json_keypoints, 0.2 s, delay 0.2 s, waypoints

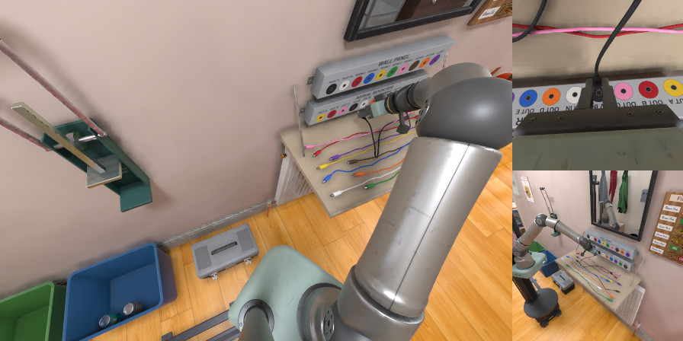R 694 194 958, 30 50 -82, -86 52 0, 12. Camera -12 190 1477, 42 31 -85, 59 -81 0
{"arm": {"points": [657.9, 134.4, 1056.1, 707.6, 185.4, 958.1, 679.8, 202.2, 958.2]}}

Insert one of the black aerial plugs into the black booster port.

{"arm": {"points": [669.4, 152.6, 1054.1, 713.8, 206.8, 956.1, 696.4, 217.3, 956.2]}}
